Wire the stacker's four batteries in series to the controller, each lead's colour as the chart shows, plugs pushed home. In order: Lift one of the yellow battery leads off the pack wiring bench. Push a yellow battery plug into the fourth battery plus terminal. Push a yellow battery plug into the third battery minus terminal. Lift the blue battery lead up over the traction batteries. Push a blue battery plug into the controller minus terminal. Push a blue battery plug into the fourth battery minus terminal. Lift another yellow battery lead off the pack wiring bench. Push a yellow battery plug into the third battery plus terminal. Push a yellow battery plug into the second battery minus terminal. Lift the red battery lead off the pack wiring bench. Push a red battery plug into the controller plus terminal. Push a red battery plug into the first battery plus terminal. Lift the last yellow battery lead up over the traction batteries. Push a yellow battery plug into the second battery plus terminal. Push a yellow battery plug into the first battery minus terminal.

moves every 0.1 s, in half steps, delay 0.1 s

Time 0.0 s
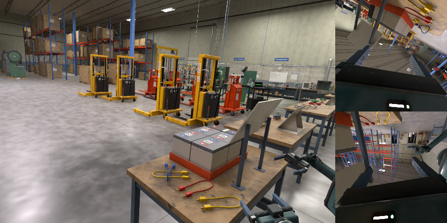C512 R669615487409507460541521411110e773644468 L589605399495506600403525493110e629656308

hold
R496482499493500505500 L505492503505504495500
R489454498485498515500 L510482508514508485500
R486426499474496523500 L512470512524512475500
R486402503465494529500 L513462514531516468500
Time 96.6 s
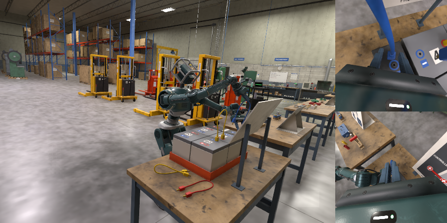C512 R656542607572566521528500404006e551543600 L653603604514574434402500480042e649587711

L500500500500500500460
L500500500500500500460
L500500500500500500460
L500500500500500500467
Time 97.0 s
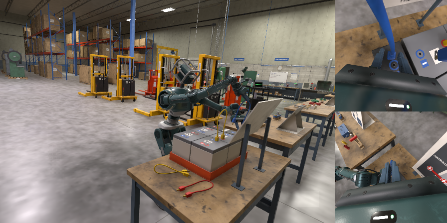C512 R656542607572566521528500404006e551543600 L653603604514574434402500479033e649587711

hold
hold
hold
hold
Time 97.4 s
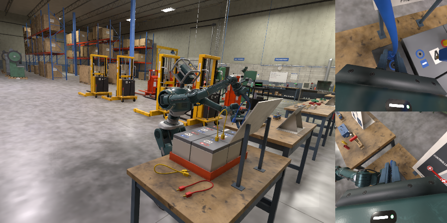C512 R656542607572566521528500404006e551543600 L653602604514574434402500479019e649587711

hold
L500504500
hold
hold
R498502502 L498498502
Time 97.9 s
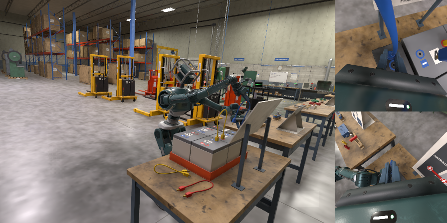C512 R656542607572566521528500404006e551543600 L653602604514573434402500479019e649587711

R495504505 L496492503
R491506506 L487490508502500500500e505490505
R491506504 L478494514
R491506504 L473498519504500501500
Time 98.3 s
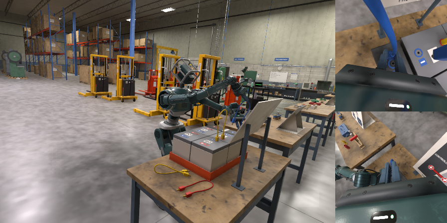C512 R655543608572566521528500404006e550544599 L651602605514574434402500480019e649586711

R491506508 L475500517
R491506506 L483500509
R493506505e490498492 L494504503
R493506505 L500512500
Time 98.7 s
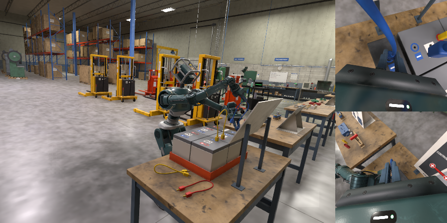C512 R653544609572566521528500404006e548545597 L646602608514575436402500480019e650586713

R493504505 L500516500
R494504503 L500512502
R498502500
hold
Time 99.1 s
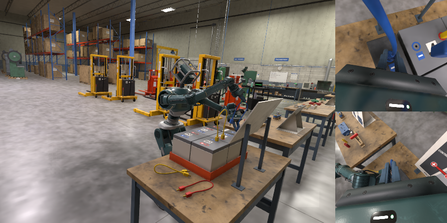C512 R652545610572566521528500404006e546545595 L647604608514575436402500479019e650587713

hold
hold
hold
hold
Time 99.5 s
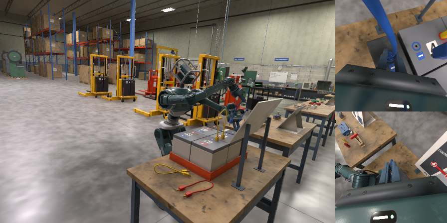C512 R652545610572566521528500404006e546545595 L647604608514575436402500479019e650588714

hold
hold
hold
L500516498
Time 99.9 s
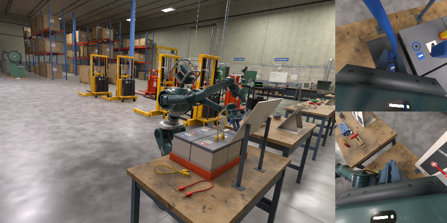C512 R652545610572566521528500404006e546545595 L647604608514575436402500479019e650588714

L499530496
L501538494
L500538492
L500538492
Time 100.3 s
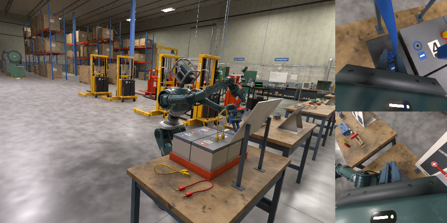C512 R651545610572566521528500404006e547545595 L647606608514575435402500479019e649589714

L501526494
L498516500
L499504504
L497498505504500501500
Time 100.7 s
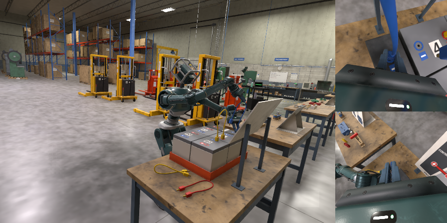C512 R651546610572566521528500404006e547545595 L647607608514574435402500479019e649589714

L497494505
hold
hold
hold
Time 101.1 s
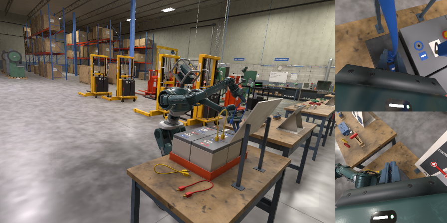C512 R652546609572566521528500404006e547545595 L647607608514575436402500479019e649589714

hold
hold
hold
hold
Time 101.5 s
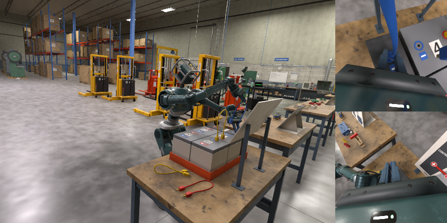C512 R652546609572566521528500404006e547545595 L647607608514575436402500479019e649589714

hold
hold
L497494505500500500531
hold
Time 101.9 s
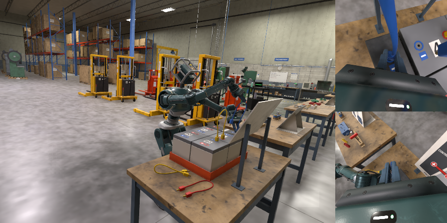C512 R652546609572566521528500404006e547545595 L647607608514575436402500479019e649589714

hold
L502498500
hold
hold
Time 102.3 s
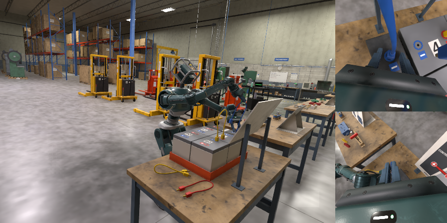C512 R652546610572566521528500404006e547545595 L647606608514575436402500479050e649589714

R500500498
R501504494
R502508487 L499492506
R503512481 L494474522
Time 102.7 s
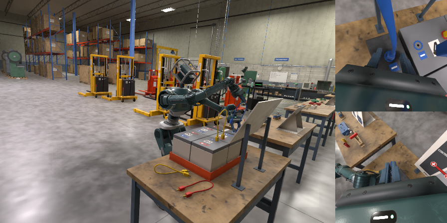C512 R652546609572566521528500404006e547546595 L646606608514575436402500479050e649589714

R503518473 L486454533
R506524466 L472438534502498502500
R507528462 L456442514502494502500
R507530460 L438464473500490500500
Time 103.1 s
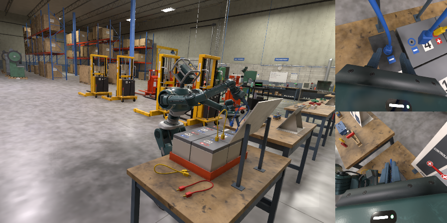C512 R653550603572566521528500404006e546548595 L642596615514576436402500478050e651586716

R505528462 L430480440500486500500e475482411
R504524467 L433470427500482500500e466470396
R503518475 L449454432500480500500
R503514483 L467450445502482500500
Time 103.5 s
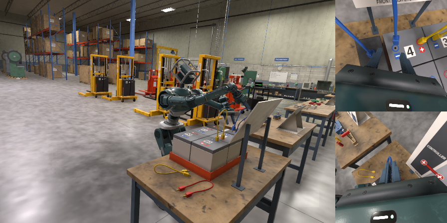C512 R654556595572566521528500404006e547551595 L628589602521576438406500467050e647581700

R502508489 L483460463502486500500
R501504494 L492478481
hold
hold
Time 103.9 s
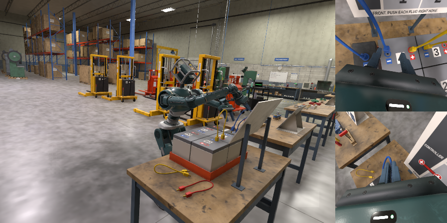C512 R654557593572566521528500404006e548551595 L625583596526577442409500460050e641575688

hold
hold
hold
hold
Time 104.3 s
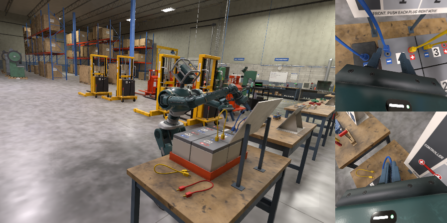C512 R654557593572566521528500404006e548551595 L625583596526577441408500460050e641575688

hold
hold
hold
R501504496 L512526486
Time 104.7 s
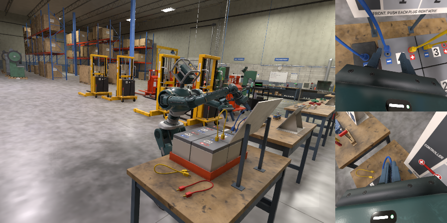C512 R654557593572566521528500404006e548551595 L625583596526577441408500460050e641575688

R502506491 L521550472
R504510489 L522560467
R502510489 L521556470
R502512489 L520552474502500500500
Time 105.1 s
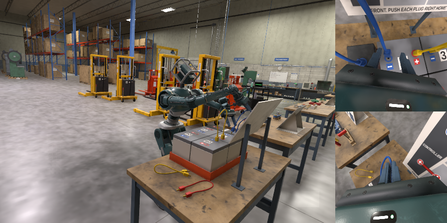C512 R655559591572566521528500404006e548552595 L629592590526577441408500460050e640578687

R502512489 L518548476
R502514489 L516540479
R502514491 L513530481
R503514495 L506518491
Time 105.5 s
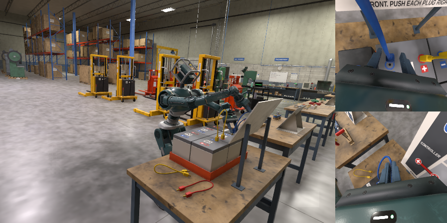C512 R655561589572566521528500404006e549553596 L633602585526578442409500460050e637582686

R502512498
R500508500
R498504500
hold
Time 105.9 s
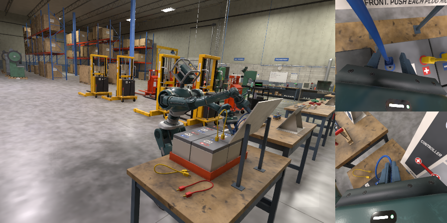C512 R656563588572566521528500404006e549554596 L633603584526577442409500460050e637583686

hold
L497498515502500502492
L495498525
L495498519
